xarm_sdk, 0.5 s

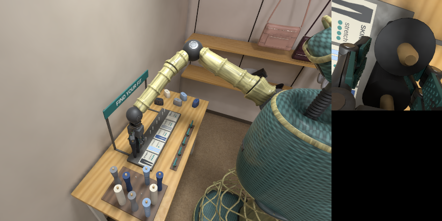R 756 18 117, 1 2 -100, 100 -8 1, 56. Camera 413 579 963, 21 -71 -67, -95 -32 4
arm.set_servo_cartesian([756.3, 18.0, 116.7, 179.4, -1.0, 85.5])
arm.set_gripper_position(426)

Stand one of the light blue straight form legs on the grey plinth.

arm.set_servo_cartesian([755.2, 18.0, 195.1, 179.3, -1.0, 85.5])
